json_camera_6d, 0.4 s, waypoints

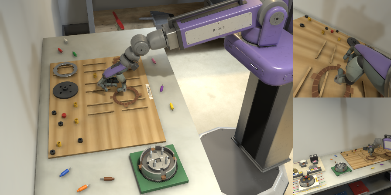R -138 -21 1449, 0 87 49, -100 -2 2, 17, tips 16 22 104, 17 73 105, 6 36 87, -9 32 78, -18 32 70. Base. Camera 1847, 0 -74 -67
{"arm": {"position": [-0.138, -0.021, 1.449], "rotation": [-0.026, 0.491, -0.871, -1.000, -0.017, 0.021], "gripper": 0.017, "thumb": [0.016, 0.022, 0.104], "index": [0.017, 0.073, 0.105], "middle": [0.006, 0.036, 0.087], "ring": [-0.009, 0.032, 0.078], "little": [-0.018, 0.032, 0.070]}, "base": [0.000, 0.000, 0.000]}

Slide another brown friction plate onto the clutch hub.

{"arm": {"position": [-0.137, 0.003, 1.469], "rotation": [-0.026, 0.485, -0.874, -1.000, -0.017, 0.020], "gripper": 0.018, "thumb": [0.016, 0.022, 0.104], "index": [0.017, 0.073, 0.105], "middle": [0.006, 0.036, 0.087], "ring": [-0.009, 0.032, 0.078], "little": [-0.018, 0.032, 0.071]}, "base": [0.000, 0.000, 0.000]}
